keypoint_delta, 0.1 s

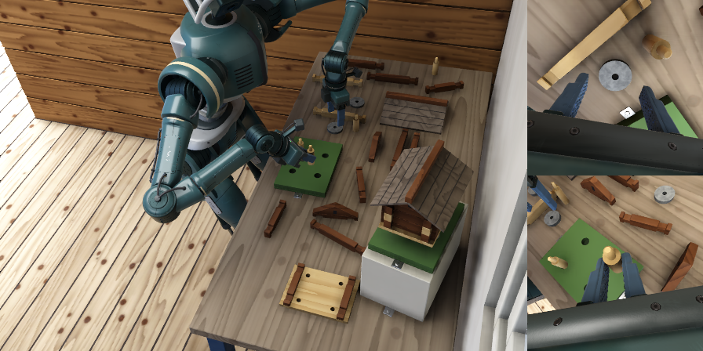R 25 1208 1257, 60 70 38, 52 1 -85, 19. L 126 1302 1537, 0 100 0, 32 0 -95, 68. Base. Camera 1359, -6 71 70, 100 8 0

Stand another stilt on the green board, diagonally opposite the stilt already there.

R519538526500498497484498531 L500500500 B500500500
